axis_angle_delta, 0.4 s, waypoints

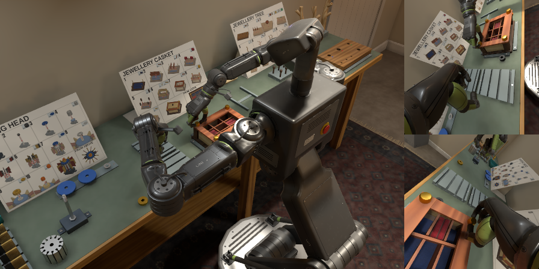R 431 89 80, 1 6 -100, 9 99 6, 8, tips 18 31 106, 18 63 108, 6 44 67, -10 40 59, -21 41 54. L 353 323 159, 0 -1 -100, -64 77 -1, 16, tips 17 -25 107, 18 -69 107, 6 -43 74, -10 -41 66, -21 -39 60. Base. Camera -509 877 1125, 56 -49 -67, -66 -75 -1

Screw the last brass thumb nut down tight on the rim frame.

right position: 0.0 0.0 0.0; rotation: 0.01 0.06 -1.00 30.1; gripper: 0.0; thumb: 0.0 0.7 -0.3; index: 0.1 -1.0 -0.5; middle: 0.0 0.1 -0.4; ring: 0.0 0.1 -0.2; little: 0.0 0.1 -0.3
left position: 0.1 -0.1 0.0; rotation: 0.35 -0.01 0.93 0.4; gripper: 1.7; thumb: 0.1 0.1 0.0; index: 0.0 0.0 0.0; middle: 0.0 0.0 0.0; ring: 0.0 0.0 0.0; little: 0.0 0.0 0.0
base: -0.1 -0.1 0.0
